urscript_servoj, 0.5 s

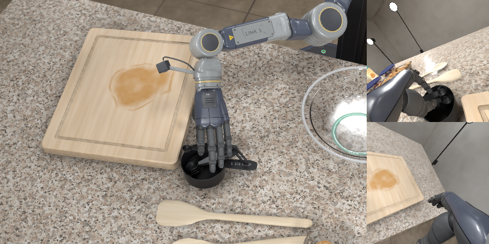R joints 6 101 -65 67 58 -97 53, 592 2 256, 0 0 -100, 100 0 0, 96, tips 15 -12 123, 21 106 124, 4 106 125, -13 107 122, -28 104 102. L joints 35 75 -58 42 5 -77 81, 689 524 85, 22 24 -94, -22 -93 -29, 53, tips 19 -33 125, 21 -62 126, 4 -139 114, -15 -134 108, -36 -120 89. Torso joints 546. Camera 905 1315 1264, -14 -59 -80, -93 36 -11
servoj([0.1130, 1.7541, -1.1287, 1.1757, 1.0040, -1.6970, 0.9276]) # right
rq_move(0) # right
set_thumb([0.015, -0.012, 0.123]) # right
set_index([0.021, 0.106, 0.124]) # right
set_middle([0.004, 0.106, 0.125]) # right
set_ring([-0.013, 0.107, 0.122]) # right
set_little([-0.028, 0.104, 0.102]) # right
servoj([0.6096, 1.3044, -1.0102, 0.7324, 0.0870, -1.3478, 1.4105]) # left
rq_move(115) # left
set_thumb([0.019, -0.033, 0.125]) # left
set_index([0.021, -0.062, 0.126]) # left
set_middle([0.004, -0.139, 0.114]) # left
set_ring([-0.015, -0.134, 0.108]) # left
set_little([-0.036, -0.120, 0.089]) # left
set_torso([0.546])

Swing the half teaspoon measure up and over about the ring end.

servoj([0.1128, 1.7550, -1.1284, 1.1753, 1.0043, -1.6977, 0.9276]) # right
servoj([0.5811, 1.2577, -0.8180, 0.7850, -0.0671, -1.3937, 1.3217]) # left
rq_move(156) # left
set_thumb([0.019, -0.036, 0.124]) # left
set_index([0.020, -0.059, 0.125]) # left
set_ring([-0.015, -0.133, 0.109]) # left
